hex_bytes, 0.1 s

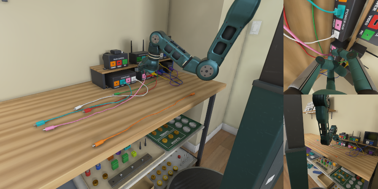R 20 268 890, -26 65 71, -5 -75 66, 20, tips 0 29 105, 10 6 150, -12 7 151. Base. Camera 370, 0 42 91, 100 -1 0

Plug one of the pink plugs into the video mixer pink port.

70982A8A981E8DE6D1F77800800800800800800800800800800800800
